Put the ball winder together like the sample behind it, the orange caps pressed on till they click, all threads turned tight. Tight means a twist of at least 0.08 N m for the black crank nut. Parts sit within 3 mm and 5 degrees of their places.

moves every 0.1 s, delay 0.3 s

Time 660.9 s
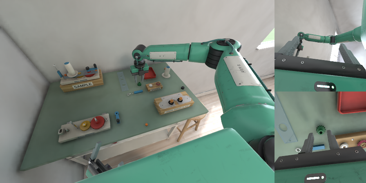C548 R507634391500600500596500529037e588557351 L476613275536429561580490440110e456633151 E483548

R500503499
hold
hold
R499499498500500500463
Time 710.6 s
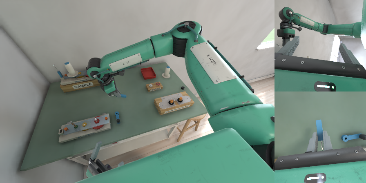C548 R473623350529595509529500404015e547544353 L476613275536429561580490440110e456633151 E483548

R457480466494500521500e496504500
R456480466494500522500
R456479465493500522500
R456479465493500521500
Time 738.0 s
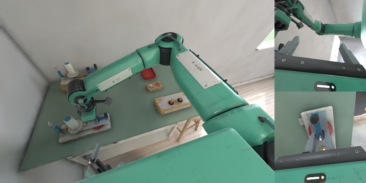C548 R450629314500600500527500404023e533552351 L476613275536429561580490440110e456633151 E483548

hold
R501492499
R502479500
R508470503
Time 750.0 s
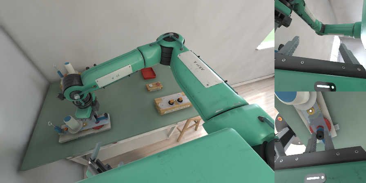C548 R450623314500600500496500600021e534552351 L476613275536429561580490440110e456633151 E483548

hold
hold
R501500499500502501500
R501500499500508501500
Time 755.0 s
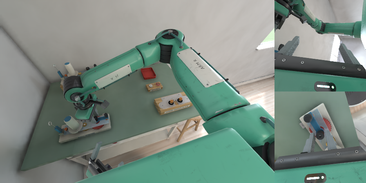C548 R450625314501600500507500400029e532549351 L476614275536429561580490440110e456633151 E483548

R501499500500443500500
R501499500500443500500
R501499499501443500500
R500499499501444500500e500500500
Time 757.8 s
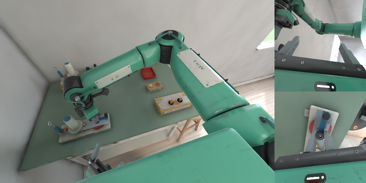C548 R450625314501600501566500425021e532550351 L476613275536429561580490440110e456633151 E483548

R499499499501557501500
R499499499501557501500
R499499499500557501500
R500499499500557501500e500494499
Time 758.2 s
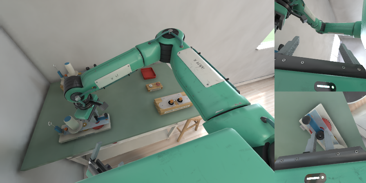C548 R450625314501600499475500403021e532548350 L476613275536429561580490440110e456633151 E483548

R500499499500556500500
R500499500500556500500
R500499500501557500500
R500499500501553500500
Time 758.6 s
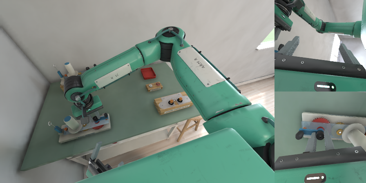C548 R450625314500600499410500456021e532546350 L476613275536429561580490440110e456633151 E483548

R500499500500533501500
hold
R500499499500502500500
hold
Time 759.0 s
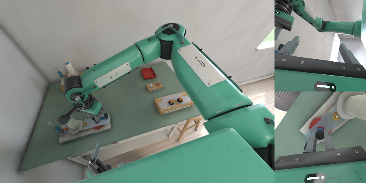C548 R450625314501600499404501529021e532544350 L476613275536429561580490440110e456633151 E483548

hold
R500499500500497500510
R500499500500492500508
R501499499500473500500
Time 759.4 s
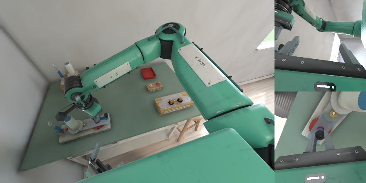C548 R450625314500600499412501547021e532544350 L476613275536429561580490440110e456633151 E483548

R501499499500454500500e502501501
R501499499500445500500
R501499499501443500500
R501500499500443500500
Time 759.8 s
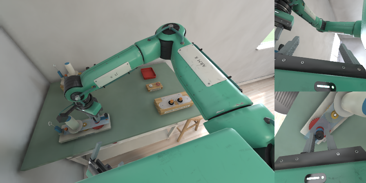C548 R450625314501600499404501529029e532545350 L476613275536429561580490440110e456633151 E483548

R501500499500444500500
R501499500500444500500
R501499500500443500500
R500499499500443500500
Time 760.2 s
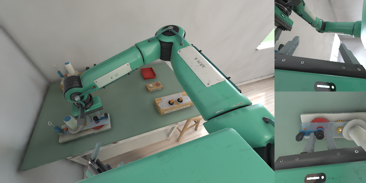C548 R450625314501600499415500447029e532546350 L476613275536429561580490440110e456633151 E483548

R500499499500443500500e500500500
R501500499500443500500
R501499499500444500500
R501499499500444500500
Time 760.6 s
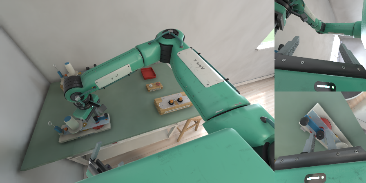C548 R450625314501600500485500401029e532549351 L476613275536429561580490440110e456633151 E483548

R501500499500443500500
R500499500501443500500
R500499500501443500500
R501499499500443499500e500501500
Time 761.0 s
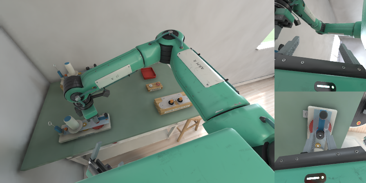C548 R450625314500600500557500418029e533550351 L476613275536429561580490440110e456633151 E483548

R501499499500444499500
R500499499500444500500
R500499499500443500500
R501500500500443500500
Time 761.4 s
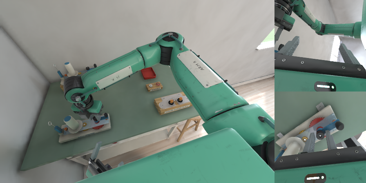C548 R450625314500600501600500502029e533551351 L476613275536429561580490440110e456633151 E483548

R501500500500443500500e500501500
R501499499500444500500
R500499499501448500484
R501499499501469500500
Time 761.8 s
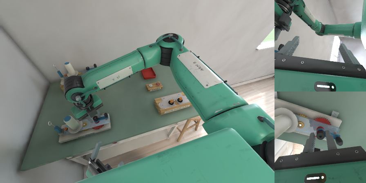C548 R450625314499600500563500577029e534553351 L476613275536429561580490440110e456633151 E483548

R501499499500496500500
R501499499500525500500
R501499499500547500500
R501499499500555500500
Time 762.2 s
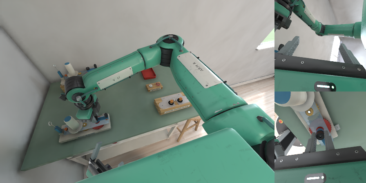C548 R450625314499600500499500600021e534554351 L476614275536429561580490440110e456633151 E483548

R501499499500556500500e498496499
R501499499500557500500
R501499499500557501500
R501499499500557501500
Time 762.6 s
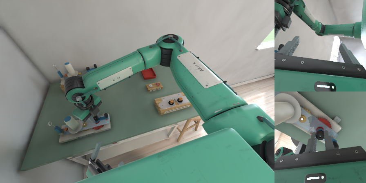C548 R450625314499600500554500584021e534553351 L476614275536429561580490440110e456633151 E483548

R500499498500556501500e498496499
R500499498500556501500
R500499498500557501500
R500499498500557501500
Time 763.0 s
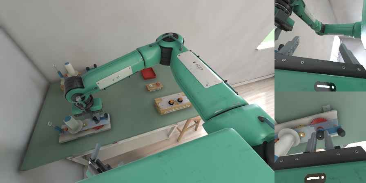C548 R450625314500600501599500513021e533552351 L476613275536429561580490440110e456633151 E483548

R500499498500557501500
R500499499500557501500e499495499
R500499499500556501500
R500499499501556501500
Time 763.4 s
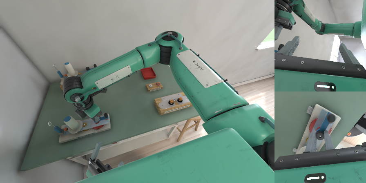C548 R450625314501600501574500433021e532551351 L476613275536429561580490440110e456633151 E483548

R499499499501557501500
R499499499501557501500
R499499499500557501500
R499499499500557501500e500493499
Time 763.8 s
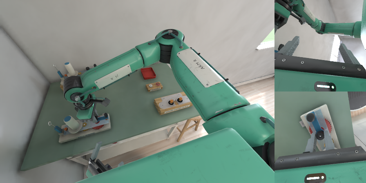C548 R450625314501600500497500400021e532549350 L476613275536429561580490440110e456633151 E483548

R500499499501557501500
R500499499501557501500
R500499500500556500500
R500499500500556500500
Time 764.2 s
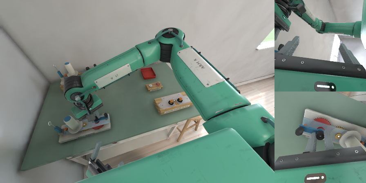C548 R450625314501600499429500430021e532547350 L476613275536429561580490440110e456633151 E483548

R500499500500553501500
R500499500500533501500
R500499499500512500500
hold
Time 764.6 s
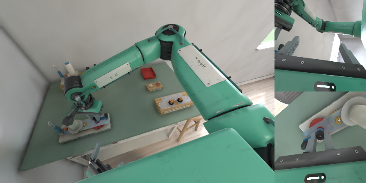C548 R450625314500600499402501519021e532545350 L476613275536429561580490440110e456633151 E483548

hold
R500499500500497500510
R500499500500492500508
R500499499501473501500
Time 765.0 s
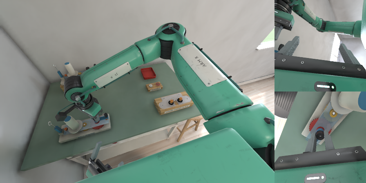C548 R450625314500600499412501547021e532544350 L476613275536429561580490440110e456633151 E483548

R501499499501454500500
R501499499500445500500
R501499499500443500500
R501500500500444500500e499503500
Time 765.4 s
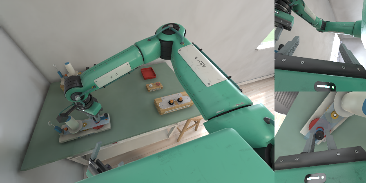C548 R450625314500600499404500529029e532545350 L476613275536429561580490440110e456633151 E483548

R501500499500443500500
R501499499500443500500
R501499499500444500500
R501499500501443500500
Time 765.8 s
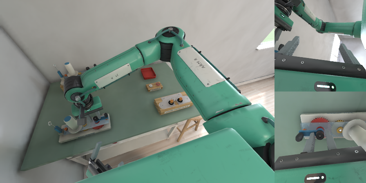C548 R450625314500600499410500457029e532547350 L476613275536429561580490440110e456633151 E483548

R501499500501443500500
R500499499500443500500
R500500499500443499500
R501500499500444499500e500500500
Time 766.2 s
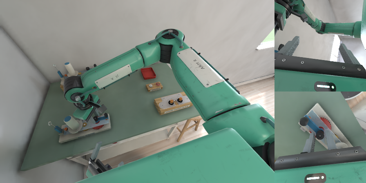C548 R450625314501600500474500403029e532549351 L476613275536429561580490440110e456633151 E483548

R501499499500444500500
R501498500500443500500
R501499500500443500500
R500499499500443500500
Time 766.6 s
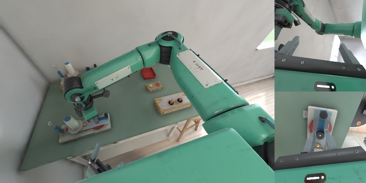C548 R450625314501600500565500424029e532550351 L476613275536429561580490440110e456633151 E483548

R500499499500443500500
R500500499501444500500e500500500
R501500499501444500500
R501499499500443499500
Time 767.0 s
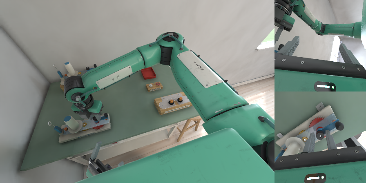C548 R450625314500600500600500502029e533552351 L476613275536429561580490440110e456633151 E483548

R501499500500443499500
R500499500500443500500
R501499499500448500484
R501499499500469500500
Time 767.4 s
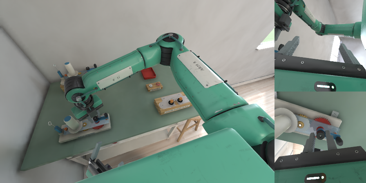C548 R450625314499600500572500570029e534553351 L476613275536429561580490440110e456633151 E483548

R500499499500496500500
R500499499500525500500e498495499
R501499499500546500500
R501499499500555500500
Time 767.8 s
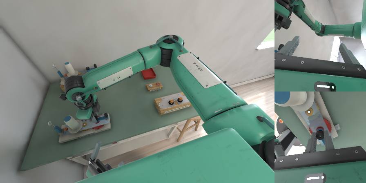C548 R450625314499600499499501600021e534554351 L476613275536429561580490440110e456633151 E483548

R501499499500557500500
R501499499500557501500
R500499499500557501500
R500499499500557501500
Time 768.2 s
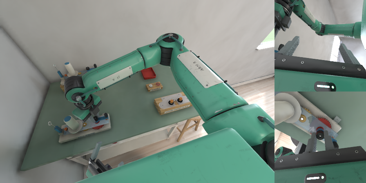C548 R450625314499600500545500590021e534552351 L476613275536429561580490440110e456633151 E483548

R500499499500556501500
R500500499500556501500e498497499
R500500499500557501500
R500499499500557501500
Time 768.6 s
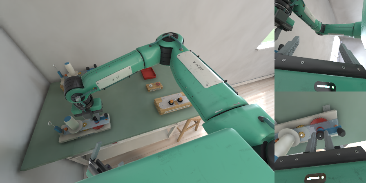C548 R450625314500600501599500513021e533552351 L476613275536429561580490440110e456633151 E483548

R500499499500557501500
R500499499500557501500
R500499499500557501500e499495499
R500500499501557501500
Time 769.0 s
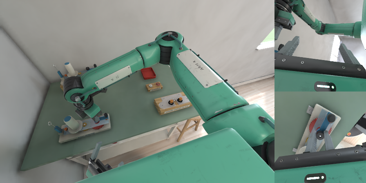C548 R450625314501600501574500433021e532551351 L476613275536429561580490440110e456633151 E483548

R500500499501556501500
R500499499500557501500
R500499499500557501500
R500499499501556501500
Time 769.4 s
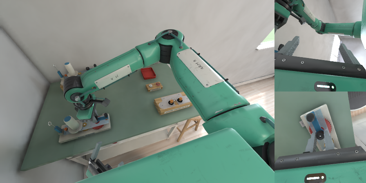C548 R450625314501600500497500400021e532549351 L476613275536429561580490440110e456633151 E483548

R500499499501557500500e499493499
R500500499500557500500
R500500499500557501500
R500500499500557501500
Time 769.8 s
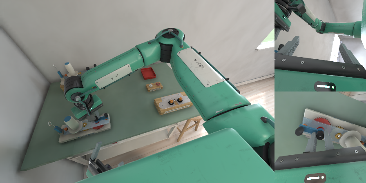C548 R450625314501600500422500438021e532548350 L476613275536429561580490440110e456633151 E483548

R500499499500553500500
R500499499500532500500e500494499
R500499499500511501500
hold
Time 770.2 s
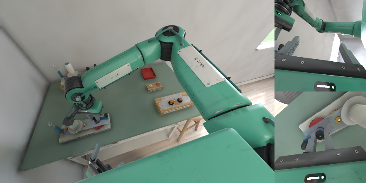C548 R450625314500600499402500520021e532546350 L476614275536429561580490440110e456633151 E483548

R500499499500500500500
R500499499500499500510
R500499499500498500508
R501500500500493500500
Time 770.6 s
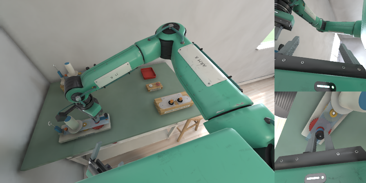C548 R450625314500600499412500547021e532544350 L476613275536429561580490440110e456633151 E483548

R501500500500473500500
R501499499500453500500
R501499499500445500500
R501499499500444500500
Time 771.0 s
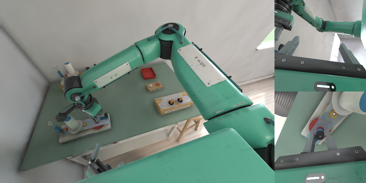C548 R450625314501600499411501545029e532544350 L476613275536429561580490440110e456633151 E483548

R501499499500444500500
R501499500500443500500
R500499500500443500500e499503500
R500500499500443500500
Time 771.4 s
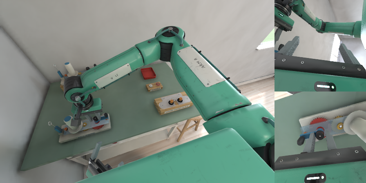C548 R450625314501600499406500467029e532547350 L476613275536429561580490440110e456633151 E483548

R501500499500443500500
R501499499500443500500
R501499499500444500500
R501499499500443500500e500501500
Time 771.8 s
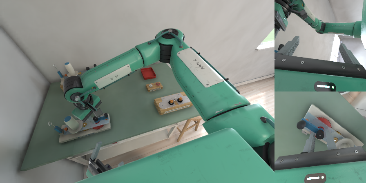C548 R450625314501600500464500407029e532549350 L476613275536429561580490440110e456633151 E483548

R501499500501443500500
R500499500501443500500
R500499499500443500500
R501499499500444499500
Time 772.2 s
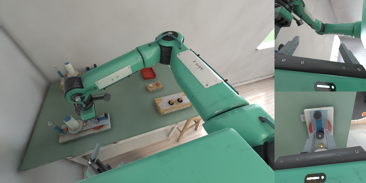C548 R450625314501600500548500412029e533550351 L476613275536429561580490440110e456633151 E483548

R501500499500444499500
R500500499500443500500
R500499500500443500500e501499500
R501499500500444500500
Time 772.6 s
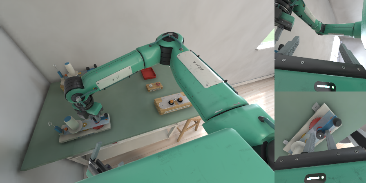C548 R450625314500600501598500480029e533552351 L476613275536429561580490440110e456633151 E483548

R501499499500444500500
R501499499500443500500
R501499499501443499500
R500499499501448499485
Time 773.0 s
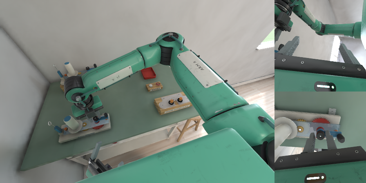C548 R450625314499600500579501561029e534552351 L476613275536429561580490440110e456633151 E483548

R500499499500469500500
R501500500500496500500
R501500499500524500500
R501500499500546500500e498495499
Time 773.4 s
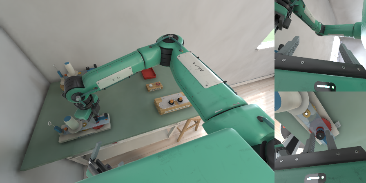C548 R450625314500600500516500599029e533554351 L476613275536429561580490440110e456633151 E483548

R501500499500555501500
R501500499500556501500
R501500499500556501500
R501500499500555500500
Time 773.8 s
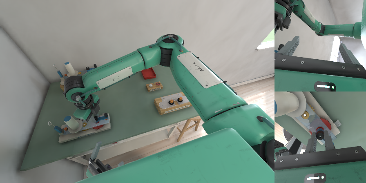C548 R450625314500600500535500594021e533553351 L476613275536429561580490440110e456633151 E483548

R501500499500556500500
R500500498500556501500
R500500498500556501500e498496499
R500500498500555501500
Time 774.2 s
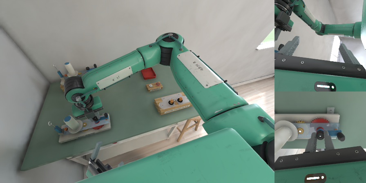C548 R450625314500600501593500536021e533552351 L476613275536429561580490440110e456633151 E483548

R500500498500555501500
R500500498500556501500
R500500499500556501500
R500500499500556501500
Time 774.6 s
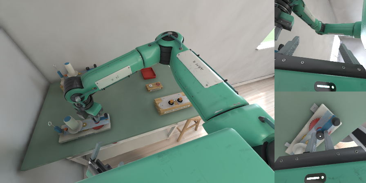C548 R450625314501600501593500463021e532551351 L476613275536429561580490440110e456633151 E483548

R500500499501556501500
R499500499501555501500e499494499
R499500499500555501500
R499500499500556501500
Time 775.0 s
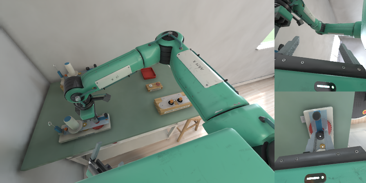C548 R450625314501600500523500403021e532550351 L476613275536429561580490440110e456633151 E483548

R499500499501556501500
R499500499501556501500
R500500499500556501500
R500500500500556501500e500494499
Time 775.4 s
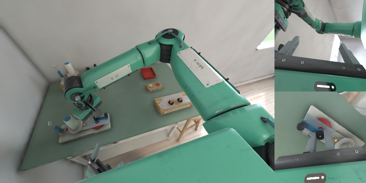C548 R450625314501600499442500419021e532548351 L476613275536429561580490440110e456633151 E483548

R500500500500556500500
R500500499500552500500
R500499499500533500500
hold
